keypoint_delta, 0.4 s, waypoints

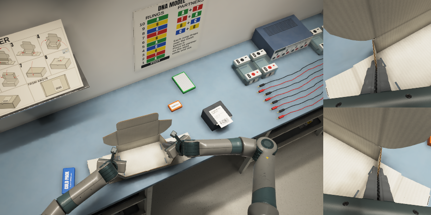R 99 1648 794, -40 80 45, 75 0 66, 2. L -149 1647 710, 4 80 59, 100 0 -7, 2. Base. Camera 1685, 4 85 52, 100 -5 0

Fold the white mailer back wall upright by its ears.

R515499516488502481476501480 L479500505522500492532499498 B500500500
